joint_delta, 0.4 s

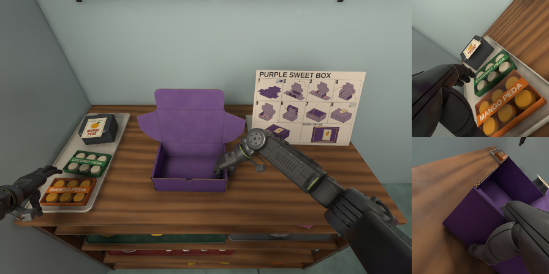R joints 45 25 -54 71 84 -70 -65, 520 -71 861, -3 3 -100, -3 100 3, 5, tips 13 30 104, 17 48 105, 3 49 105, -11 47 102, -23 50 91. L joints -36 58 25 115 45 -42 14, 422 460 937, 19 8 -98, -98 1 -19, 81, tips 12 24 96, 18 -102 96, 3 -102 97, -11 -103 94, -24 -99 77. Torso joints 799. Base. Camera 133 1 1471, 69 -1 -72, -1 -100 0

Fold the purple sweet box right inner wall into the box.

R502496500491502499495495t500506498i500495499m500499500r500498499l500501500 L504502495497500500501500t500500500m500500500r500500500l500499499 B505500500
